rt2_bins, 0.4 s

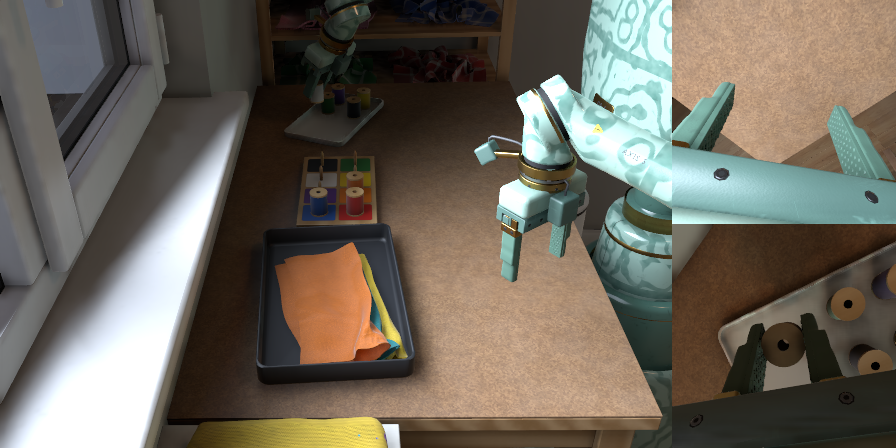R 528 -502 85, 29 -34 -90, -77 -64 -1, 29. L 359 243 127, -1 1 -100, -92 -40 0, 80. Base. Camera 761 990 715, -15 -83 -54, -98 20 -3

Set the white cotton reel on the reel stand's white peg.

0 133 160 140 128 128 151 199 128 128 128 128 128 128 70 128 128 128
